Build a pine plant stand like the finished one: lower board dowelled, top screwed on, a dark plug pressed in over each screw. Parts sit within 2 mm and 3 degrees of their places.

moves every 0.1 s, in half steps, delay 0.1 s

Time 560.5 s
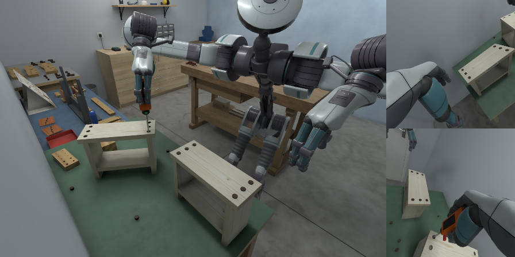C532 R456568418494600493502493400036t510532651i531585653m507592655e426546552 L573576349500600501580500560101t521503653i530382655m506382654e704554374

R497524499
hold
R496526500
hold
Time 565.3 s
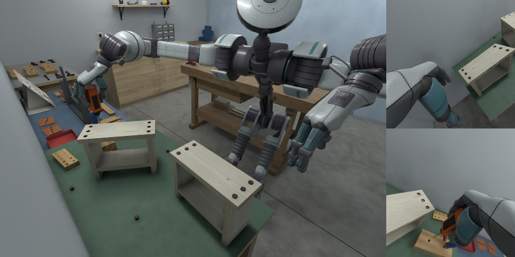C532 R388593453491600501417493445036t508532651i531584654m507592655e433555580 L573576348500600501580500560101t521503653i530382655m506382654e704554374

R497542499e499500503
R500534500
R502518499
R503508501
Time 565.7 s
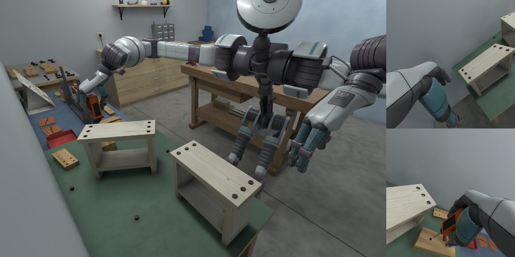C532 R388599453491600501417493445036t508532651i531584654m507592655e434556580 L573576348500600501580500560101t521503653i530382655m506382654e704554374

hold
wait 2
R502500499
R502502499
R503508498
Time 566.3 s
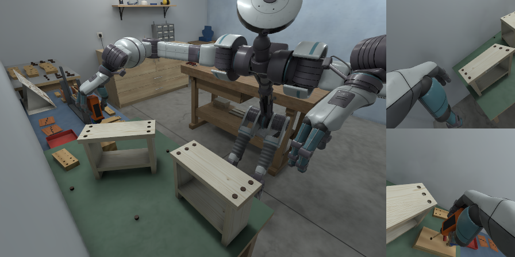C532 R388600453491600501417493445036t508532651i531584654m507592655e434556580 L573576348500600501580500560101t521503653i530382655m506382654e704554374

R503510498
R503512498
R502512499
R502512499t504520495m501489497
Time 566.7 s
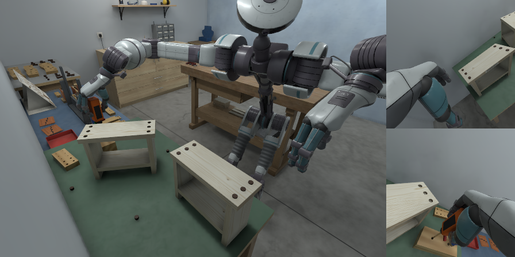C532 R389602452491600501417493445036t508532651i531584654m507592655e434556580 L573576348500600501580500560101t521503653i530382655m506382654e704554374

R502510499
R500506500
R500504500
hold
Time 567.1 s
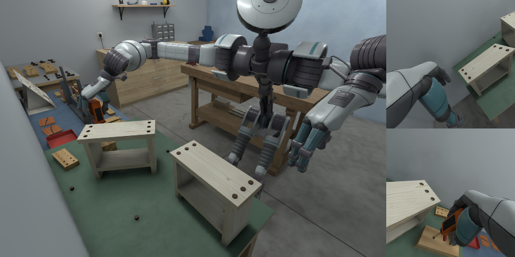C532 R389604452491600501417493445035t508532651i531584653m508592655e434557580 L573576348500600501580500560101t521503653i530382655m506382654e704554374

hold
hold
hold
R501504502
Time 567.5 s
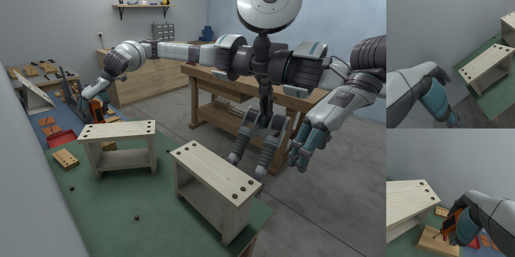C532 R389605452491600501417493445035t508532651i531584653m508592655e434557580 L573576348500600501580500560101t521503653i530382655m506382654e704554374

R501512502
R500524500
R500532500
R500538500
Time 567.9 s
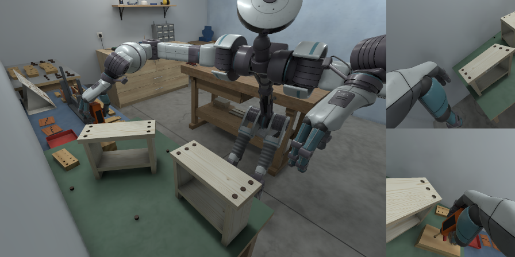C532 R389609452491600501417493445035t508532651i531584653m508592655e434558580 L573576348500600501580500560101t521503653i530382655m506382654e704554374

R500538500
R500536500
R502530499
R502520499
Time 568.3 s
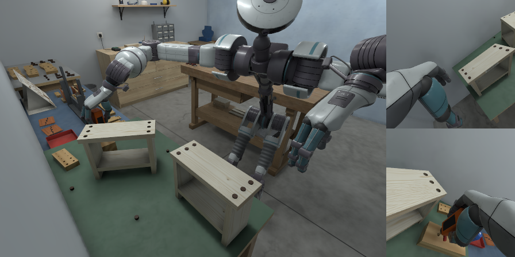C532 R389617452491600501417493445035t508532651i531584653m508592655e434559580 L573576348500600501580500560101t521503653i530382655m506382654e704554374

R502512499
R500504500
hold
hold
hold
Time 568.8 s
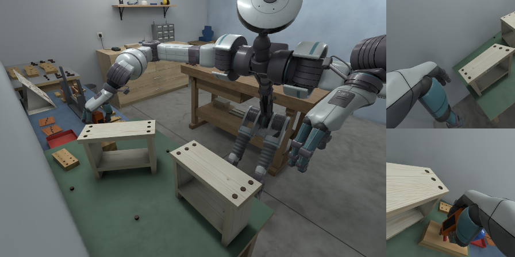C532 R389618452491600501417493445035t508532651i531584653m508592655e433560580 L573576348500600501580500560101t521503653i530382655m506382654e704554374

Rt502510498i500495499m500495499
Rt501500500i500499500m500499500
R501498502t500499500i500501500m500501500
R501496502
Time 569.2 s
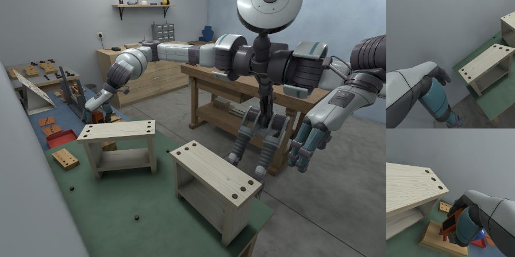C532 R389618452491600501417493445038t508530651i531584654m508592655e434560580 L573576348500600501580500560101t521503653i530382655m506382654e704554374

R500496500t500501500i500501500m500501500
R499496498t500499500i500501500m500501500
R500496500t501495500i500505500m500505500
R500496500t508488501i499510500m499507499
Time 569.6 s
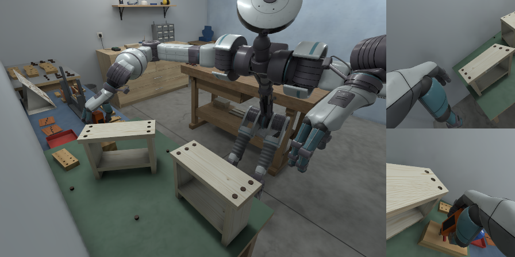C532 R389618452491600501417493445041t507529651i531586654m508594656e434560580 L573576348500600501580500560101t521503653i530382655m506382654e704554374

R500494500t510487502i499513501m499509499
R500492500t509489501i499512501m498508499
R500484500t506494501m499504500
R500476500
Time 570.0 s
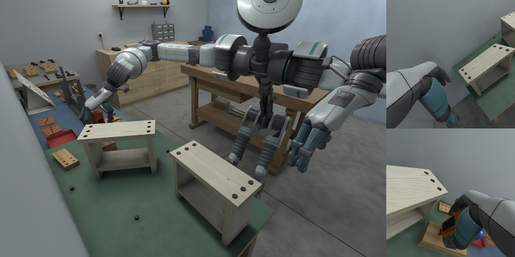C532 R389616452491600501417493445069t519514653i530602655m506605655e434559580 L573576348500600501580500560101t521503653i530382655m506382654e704554374

R500460500t502499500m500498500
R501448502
R501434502t501500500e499482498
R500424500e498478497
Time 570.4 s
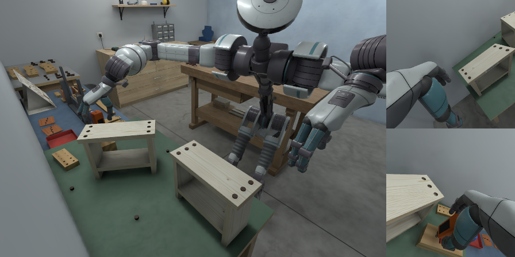C532 R389606453491600501417493445069t521513653i530603655m506603655e434557580 L573576348500600501580500560101t521503653i530382655m506382654e704554374

R499416498
R500418500502500499500
R500428500
R502448499
